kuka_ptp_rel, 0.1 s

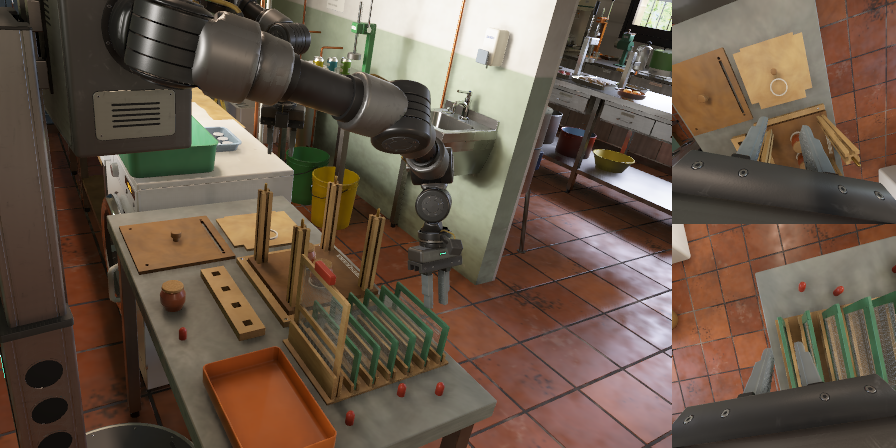R joints 77 15 -126 48 -65 1 45, 601 -361 132, -3 -34 -94, -100 8 0, 30. L joints 94 25 -112 98 -71 -1 38, 526 200 279, 3 3 -100, 82 -57 1, 45. Torso joints 929. Base. Camera -183 -975 762, 56 70 -45, 81 -57 12

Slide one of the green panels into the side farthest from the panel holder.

R: PTP_REL {A1 -0.01, A2 0.10, A3 -0.02, A4 -0.05, A5 0.10, A6 0.07, A7 -0.13}
L: PTP_REL {A1 1.69, A2 1.03, A3 -1.41, A4 0.08, A5 0.49, A6 1.78, A7 1.10}
